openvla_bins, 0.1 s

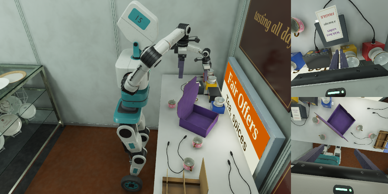R 219 -163 1258, 3 82 57, -11 57 -81, 128. L 542 -158 1801, 15 82 56, 10 -57 81, 6. Base. Camera 1030, -3 -82 -57

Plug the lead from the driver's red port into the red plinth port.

128 128 128 128 128 128 255 128 143 132 129 125 133 16 128 128 128
